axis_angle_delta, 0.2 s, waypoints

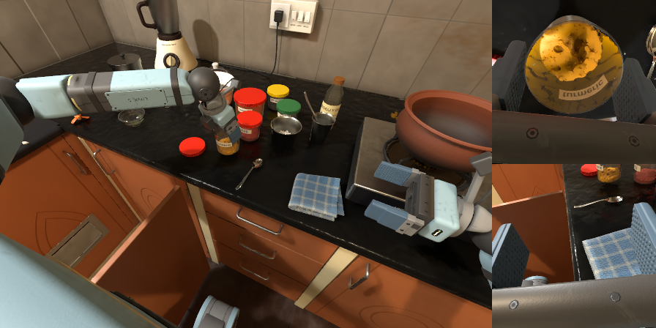R 458 -85 180, 9 100 -4, 100 -9 0, 94. L 582 316 93, 29 -11 -95, -34 -94 0, 77. Camera 139 35 495, 62 30 -73, 44 -90 0

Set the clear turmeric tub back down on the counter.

right position: 0.0 0.0 0.0; gripper: 9.4
left position: 0.0 0.0 0.0; gripper: 7.2
